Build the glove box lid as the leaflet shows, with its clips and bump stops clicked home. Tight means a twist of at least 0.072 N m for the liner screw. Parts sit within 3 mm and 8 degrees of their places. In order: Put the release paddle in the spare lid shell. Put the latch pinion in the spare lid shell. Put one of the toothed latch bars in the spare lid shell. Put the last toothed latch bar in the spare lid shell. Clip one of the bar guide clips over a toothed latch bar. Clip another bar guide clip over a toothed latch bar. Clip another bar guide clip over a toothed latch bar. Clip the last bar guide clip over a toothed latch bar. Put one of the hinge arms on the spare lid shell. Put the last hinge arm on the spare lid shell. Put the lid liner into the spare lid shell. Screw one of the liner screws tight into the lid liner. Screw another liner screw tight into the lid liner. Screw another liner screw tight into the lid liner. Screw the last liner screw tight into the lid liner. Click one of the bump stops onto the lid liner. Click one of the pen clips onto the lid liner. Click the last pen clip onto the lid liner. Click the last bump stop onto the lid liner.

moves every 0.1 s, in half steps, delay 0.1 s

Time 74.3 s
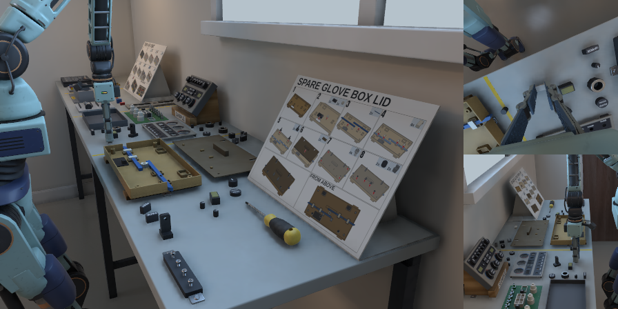C520 R394597585500600500468500595023e412458533

R506448491500510502500
R519438471500518502500
R535440447500528500500
R551460423498536500500
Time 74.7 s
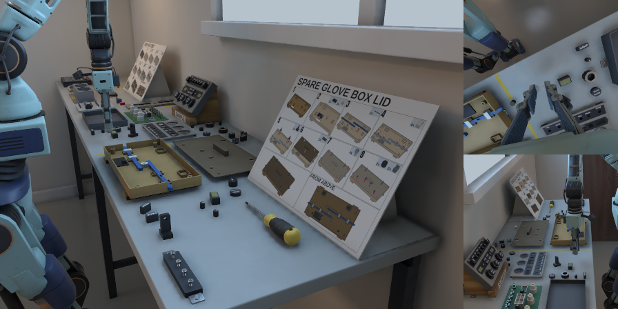C520 R397586580500600501478499598023e409449520

R561482407498540502500
R567496399498546502500
R567500397498550500500
R566500401498552500500
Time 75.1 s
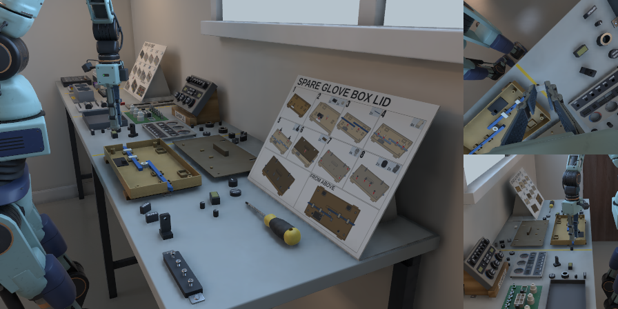C520 R411582560499600500511500599023e404442504

R566500403498552500500
R566500401498552500500
R567500399498552500500
R567500399498550498500
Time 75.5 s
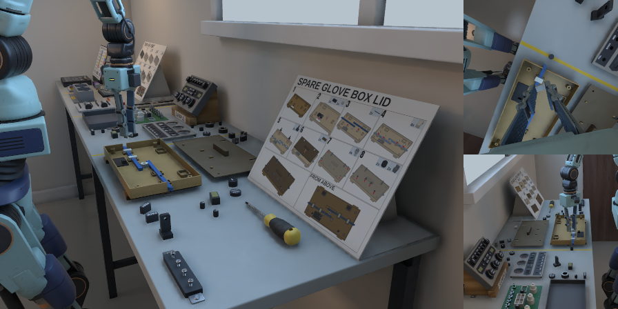C520 R425582537499600501549500587023e400439493

R566500401498548498500
R567500399498548500500
R564502401498544500500
R561508408498538500500
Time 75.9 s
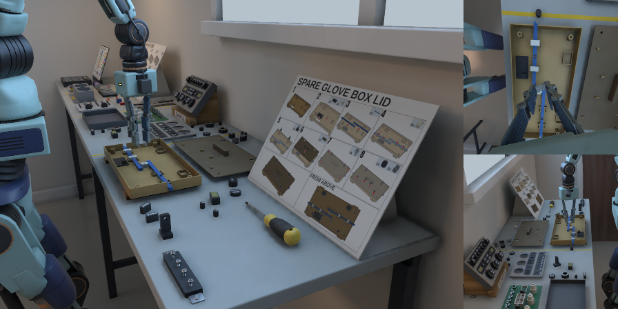C520 R439582515499600501578500563023e400440485

R555518420498532500500
R537532443498522500500
R521542469498512498500
R510536489498506498500e531520495
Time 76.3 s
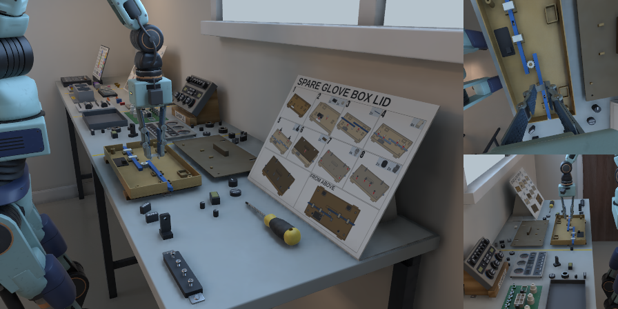C520 R449587500498600501589501545023e408444479

R502524500e521512497
hold
hold
R500500500
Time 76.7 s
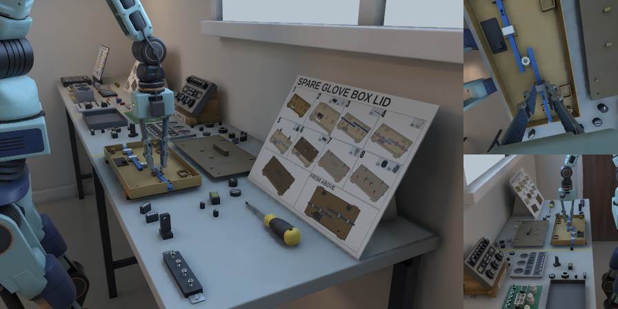C520 R449592499499600500590500544023e410446479

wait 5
R500502500
R498506500
R498508500498500500500
R498506500
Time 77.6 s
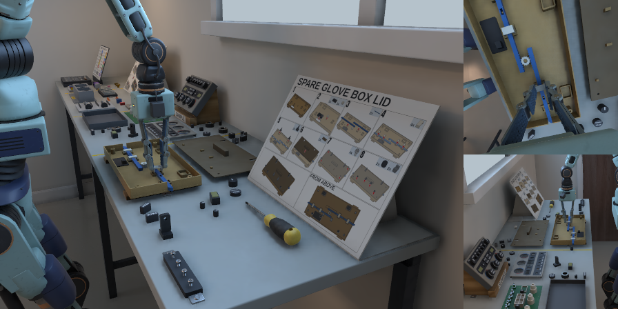C520 R449593499499600500590500544023e411447479

R498506500
R498508500
R500508500
R500506500
